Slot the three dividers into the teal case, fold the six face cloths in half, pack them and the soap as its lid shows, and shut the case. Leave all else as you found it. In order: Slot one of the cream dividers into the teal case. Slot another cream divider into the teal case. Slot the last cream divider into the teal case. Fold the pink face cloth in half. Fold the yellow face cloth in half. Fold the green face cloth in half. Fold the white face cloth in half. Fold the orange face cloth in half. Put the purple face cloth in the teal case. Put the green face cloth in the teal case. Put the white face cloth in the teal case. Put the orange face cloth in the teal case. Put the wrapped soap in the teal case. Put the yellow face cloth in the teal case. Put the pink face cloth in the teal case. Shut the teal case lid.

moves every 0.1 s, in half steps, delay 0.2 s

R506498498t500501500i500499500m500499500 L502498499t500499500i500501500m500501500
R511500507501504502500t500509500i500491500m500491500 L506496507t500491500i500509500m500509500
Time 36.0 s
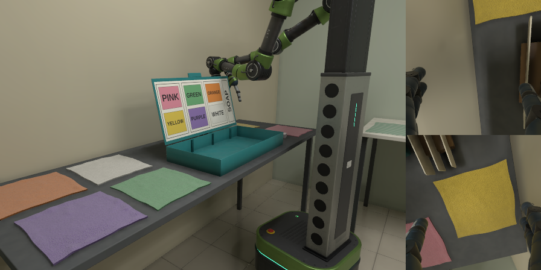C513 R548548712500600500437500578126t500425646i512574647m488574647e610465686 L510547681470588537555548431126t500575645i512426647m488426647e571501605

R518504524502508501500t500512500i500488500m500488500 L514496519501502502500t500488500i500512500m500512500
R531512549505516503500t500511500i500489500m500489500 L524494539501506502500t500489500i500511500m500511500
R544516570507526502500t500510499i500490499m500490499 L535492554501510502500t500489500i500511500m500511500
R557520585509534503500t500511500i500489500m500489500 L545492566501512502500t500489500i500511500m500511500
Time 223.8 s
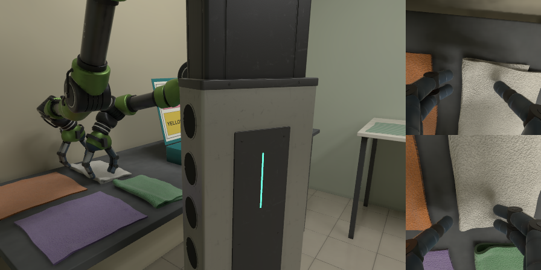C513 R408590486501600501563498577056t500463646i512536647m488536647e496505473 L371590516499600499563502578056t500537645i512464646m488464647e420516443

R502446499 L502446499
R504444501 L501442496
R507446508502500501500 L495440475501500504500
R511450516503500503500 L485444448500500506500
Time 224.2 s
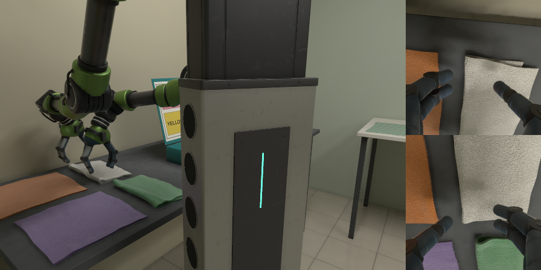C513 R407582485501600501563499577056t500463646i512536647m488536647e499508472 L370583516499600499563502578056t500537645i512464646m488464647e421517442

R511458524504500505500 L477452423501500510500
R512470526506500507500 L473462410500500513500
R509478531507500508500 L478472404500500515500
R503480532507500508500 L485480400500502515500
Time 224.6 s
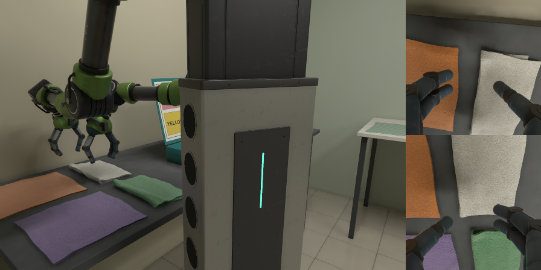C513 R409576488499600503563499577056t500463646i512536647m488536647e502510472 L367575507494600500563504578056t500537645i512464646m488464647e424519437

R494482537507500508500 L502484399501502516500
R480484539509500510500 L517488401501502516500
R466486546509500510500 L534490402503500516500
R457488550509500510500 L542494404503500516500
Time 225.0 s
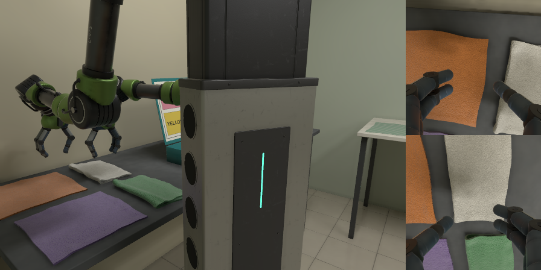C513 R408572495493599508563499577056t500463646i512536647m488536647e504510474 L365571488484599501563510577056t500537645i512464646m488464647e434524424

R449488553507500510500 L552496407502500514500
R450492550507500508500 L554496413502502514500
R456494542507500508500 L548496429501502512500
R468494532 L538498445
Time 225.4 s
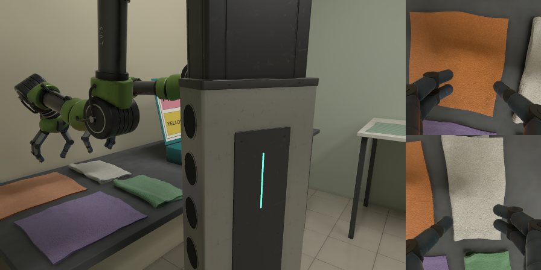C513 R399571504488598512563499577056t500463646i512536647m488536647e496504479 L373571472475597503562514577056t500537645i512464646m488464647e449527413

R482496518 L524498468499500504500
hold
R501498502501500502500
L502500499
